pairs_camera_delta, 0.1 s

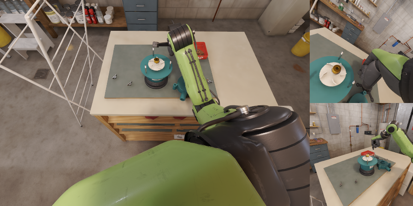R 81 -245 648, 1 34 94, 10 -94 33, 0, tips 21 44 80, 18 47 124, 6 43 74, -10 40 66. Base. Head -24 63. Camera 694, 0 -45 -89

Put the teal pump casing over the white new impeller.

position x=+36 y=+15 z=-6 rotation rx=-1.8 ry=+3.8 rz=+7.6 thumb thumb_x=+0 thumb_y=+0 thumb_z=+1 index index_x=-1 index_y=+1 index_z=+0 middle middle_x=+0 middle_y=+0 middle_z=+0 ring ring_x=+0 ring_y=+0 ring_z=-1 | base forward=+0 left=+0 turn_left=+0.0
